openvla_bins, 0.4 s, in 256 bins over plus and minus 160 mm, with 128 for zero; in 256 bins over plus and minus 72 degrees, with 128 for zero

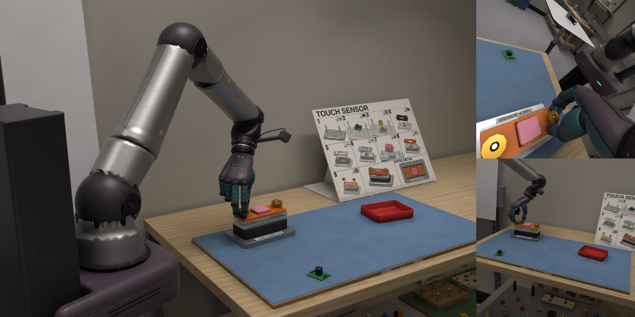R 13 125 1347, 1 97 26, -27 25 -93, 23, tips 15 27 125, 24 65 126, 6 66 126, -10 40 66, -22 39 60. Base. Camera 571, -1 -96 -26

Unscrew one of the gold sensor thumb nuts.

128 128 128 128 121 126 11 132 154 116 126 115 123 127 115 121 128 128 125 129 128 125 128 128 128
